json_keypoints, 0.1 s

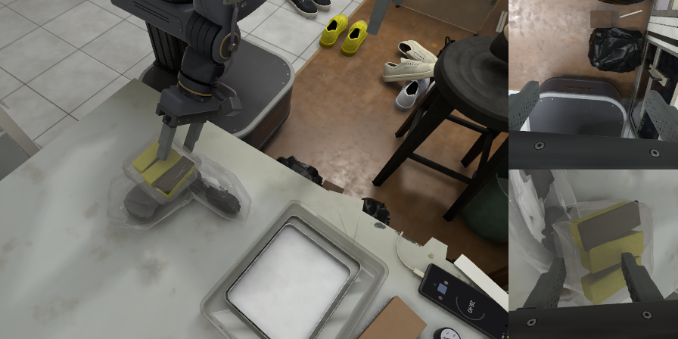R 292 -460 113, -6 -54 -84, -9 -83 54, 58. L 493 -45 264, 0 0 -100, 0 -100 0, 110. Camera 620 -685 640, -29 44 -85, 82 57 2
{"right": {"points": [299.0, -394.5, 213.9, 295.4, -427.1, 92.1, 288.7, -491.9, 134.4]}, "left": {"points": [493.0, -45.6, 384.4, 492.8, -110.4, 264.3, 492.7, 19.6, 264.5]}}

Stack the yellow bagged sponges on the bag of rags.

{"right": {"points": [299.9, -381.6, 230.1, 297.1, -404.1, 101.7, 288.4, -488.9, 157.1]}, "left": {"points": [492.6, -45.4, 384.5, 492.6, -110.3, 264.5, 492.5, 19.7, 264.6]}}
